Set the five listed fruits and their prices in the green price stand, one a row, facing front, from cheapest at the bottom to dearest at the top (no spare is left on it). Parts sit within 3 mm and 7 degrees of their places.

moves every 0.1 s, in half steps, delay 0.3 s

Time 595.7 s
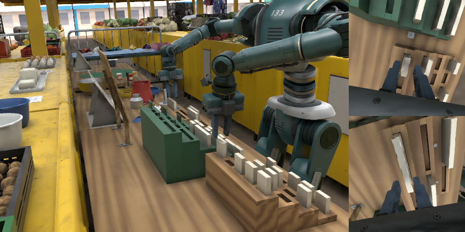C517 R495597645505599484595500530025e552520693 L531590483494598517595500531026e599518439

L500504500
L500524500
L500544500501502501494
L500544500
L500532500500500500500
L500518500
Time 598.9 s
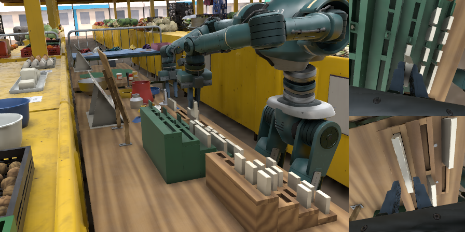C517 R495598645505599484595500530025e552520693 L513581542495598517595500530011e554516472

L493562523e490536526
L499554507e496530513
L500534500e500514503
L500518500
hold
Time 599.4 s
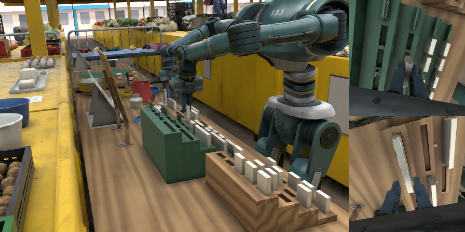C517 R495598645505599484595500530025e552520693 L509593557495598517595500530011e548523484

hold
hold
L500504497
L500512497
L500520500
L501522501
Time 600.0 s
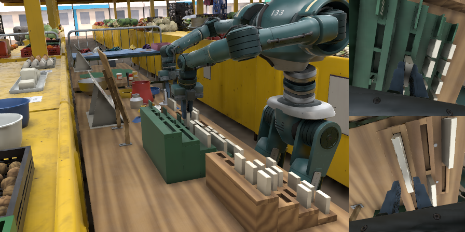C517 R495597645505599484595500530025e552520693 L509596557494598517595500530011e548524484

L500520500
L500516500500500500514
L500508500
hold
hold
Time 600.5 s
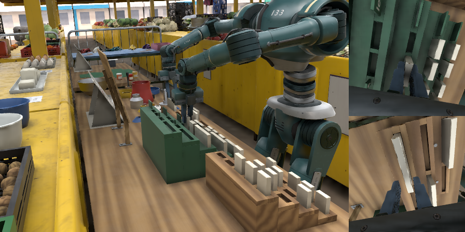C517 R495597645505599484595500530025e552520693 L509602557495598517595500530011e548527485

L500498500
L500486500
L500468500
L500442497
L504424493
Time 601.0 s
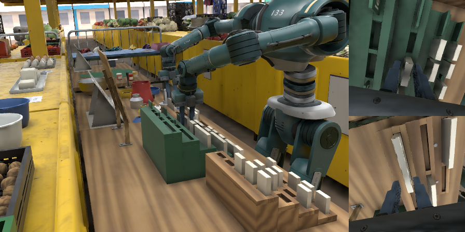C517 R495597645505599484595500530025e552520693 L509601557495598518595500530025e548527485

L517430478
L535452459
L552480437
L563504422
L568520416
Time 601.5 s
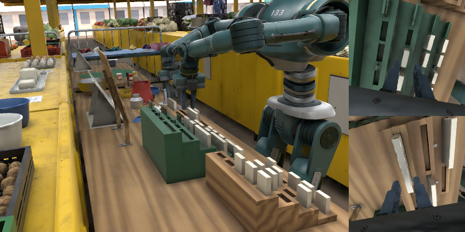C517 R495597645505599484595500530025e552520693 L513585552494598517595500530025e551518477

L568526416
L567528418
L567528418e578506436
L567528418e586504438
L568528416e595506443
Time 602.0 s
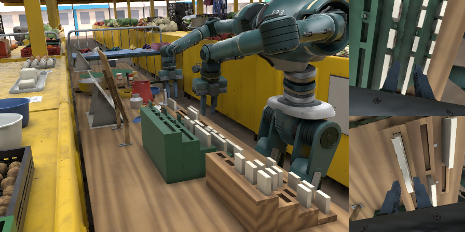C517 R495597645505599484595500530025e552520693 L531589529494598518595500530025e569519455

L569528419e598504452
L569528419
L567526418
L568526416
L567528418
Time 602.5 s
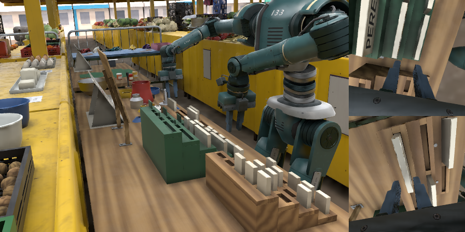C517 R495597645505599484595500530025e552520693 L548596509494598517595501530025e590519442

L567528418
L568528416
L567528418
L565530424
L556530432
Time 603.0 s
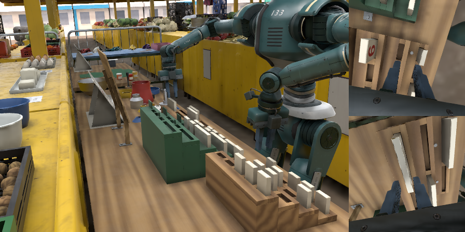C517 R495597645505599484595500530025e552520693 L568604483494598517595501530025e630520437

L540528453
L521524474
L508514488
hold
hold
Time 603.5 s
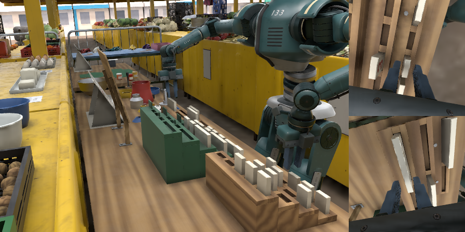C517 R495597645505599484595500530025e552520693 L580611469494598517595501530025e646519441

hold
L499522501
L499544501499498499495
L500544500
L500532500
L500516500
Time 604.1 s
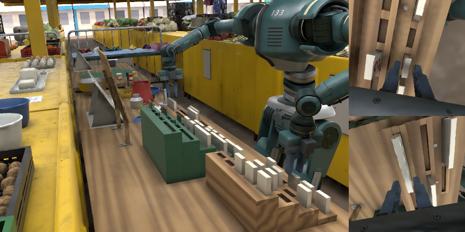C517 R495597645505599484595500530025e552520693 L581617468494598517595500531022e642520440

hold
L500500500
L500500500500500500480
hold
hold
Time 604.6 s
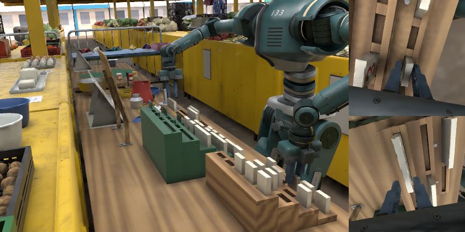C517 R495597645505599484595500530025e552520693 L581622468494598516595500531020e639521439

hold
L500492500
L500478500
L495458506
L488434516
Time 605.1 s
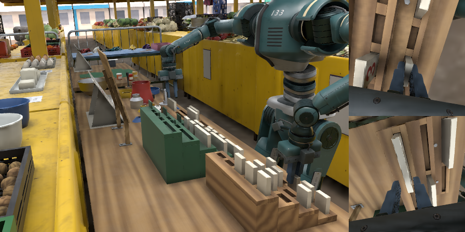C517 R495597645505599484595500530025e552520693 L581622468494598516595500531011e639521439

L473426532
L457436556
L444450573
L437464581
L437472583e390504484
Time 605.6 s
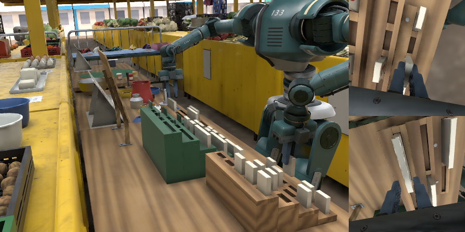C517 R495597645505599484595500530025e552520693 L577607473494599516595501531011e644519440

L437474583e382496493
L434474584e374494504
L436476585
L436474585501500501500
L436474585
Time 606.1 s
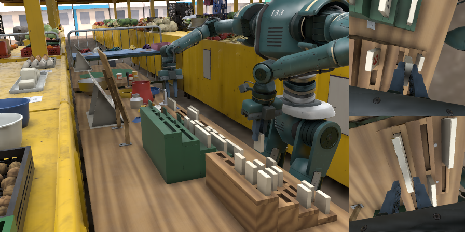C517 R495597645505599484595500530025e552520693 L558597498495599516595500531011e610520437

L436474585
L434474584e396492554
L434474584e402488562
L437474583e411488568
L437476583
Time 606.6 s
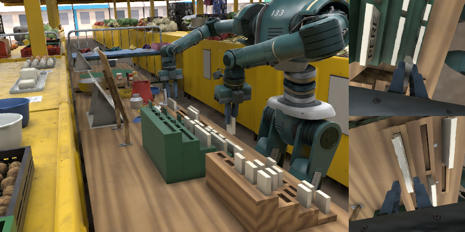C517 R495597645505599484595500530025e552520693 L542590519495598517595500531011e584520445

L434474584
L437474583
L437474583
L436478585
L434484584
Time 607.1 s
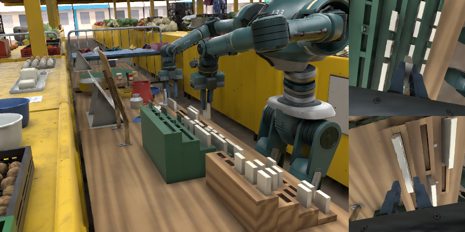C517 R495597645505599484595500530025e552520693 L524583543495598517595499531011e560517464

L442500575
L455522561
L471548538501500501500
L485572516
L496574502
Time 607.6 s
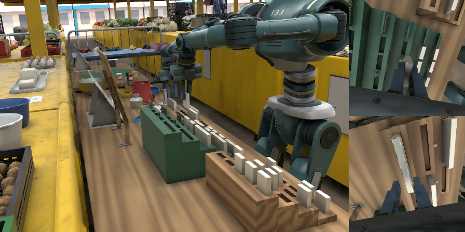C517 R495597645505599484595500530025e552520693 L507581566496598517595499531011e545518491

L500554497
L501530499
hold
hold
hold
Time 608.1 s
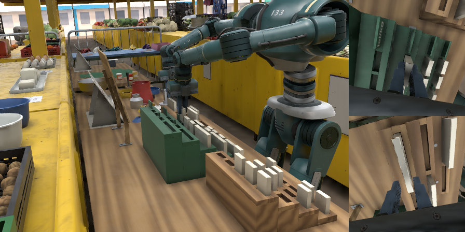C517 R495597645505599484595500530025e552520693 L505595568495598518595499531011e545526495

R503510500 L501508499
R503520500 L501516499500502500500
R500530500 L501522499
R500536500500500500495 L500522500
R501534501 L500520500
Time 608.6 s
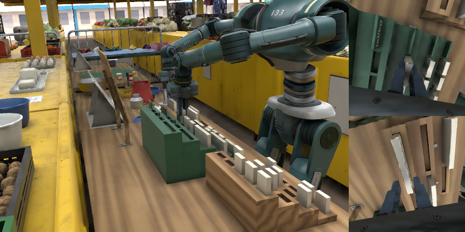C517 R495600645505599484595500530025e551520693 L505598568495598518595499530011e545528495

R500524500 L500514500
R500512500 L500508500
hold
hold
R500500500500500500480 L500504500500500500515
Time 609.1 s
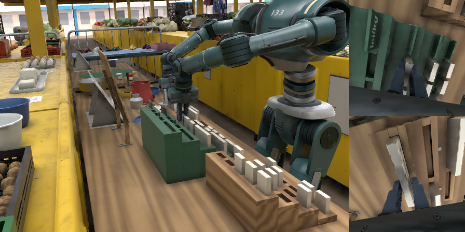C517 R495607645505599484595500530020e549522692 L505602568495598518595499530011e545530496

hold
hold
hold
R500496500 L500496500
R500486500 L500484500
R500470497 L501468499e497474494
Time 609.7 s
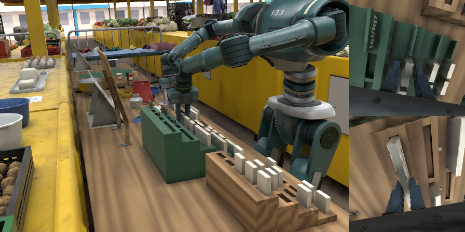C517 R495607645505599484595500530011e549522692 L505602568495598517595499530026e545530496

R500448492 L503442497
R502432480 L504422490
R504434452 L514428467
R508448423 L524448441
R510466403e455496478 L535472418
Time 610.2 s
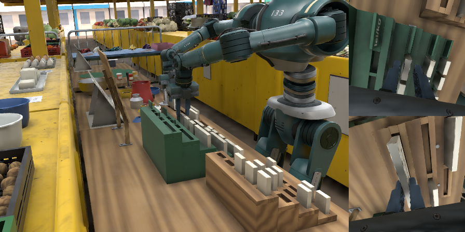C517 R495598644505599484595500530011e552520693 L506593568495598518595500530026e545523493

R510480398 L542494403
R510488398 L545506400
R511490396 L546512399
R511490393 L545512400
R509490395 L544514399
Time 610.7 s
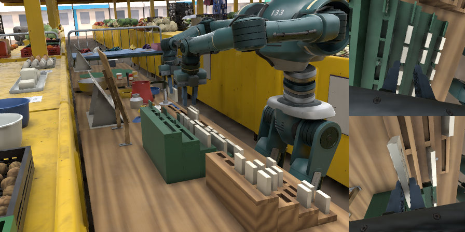C517 R497588624505599484595500530011e543520688 L513583551494598518595500530026e552518476

R511490396e438498432 L544514399
R510490398 L545512400
R509490395 L545510400
R511492396 L545512400
R511492396 L546512399e593494458
